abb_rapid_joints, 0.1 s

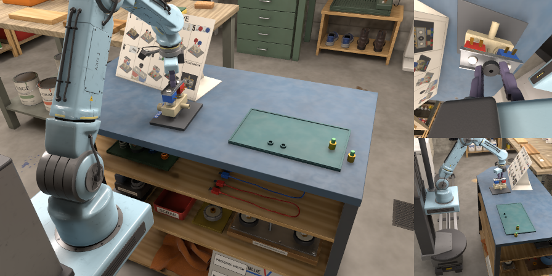R joints -7 29 -5 97 -14 64 42, 574 34 137, -1 0 -100, -85 -52 0, 27. Torso joints 462. Base. Camera -338 -541 675, 72 36 -59, 43 -90 -3
MoveAbsJ [-7.4,29.3,-5.1,96.9,-14.0,63.5,42.2], vmax, fine, tool0;
g_MoveTo 26.6;
Set_torso [462.5];
Set_base [0.0,0.0,0.0];

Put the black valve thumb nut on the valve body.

MoveAbsJ [-11.9,29.8,-12.5,96.8,-9.4,63.8,65.4], vmax, fine, tool0;
g_MoveTo 0.0;
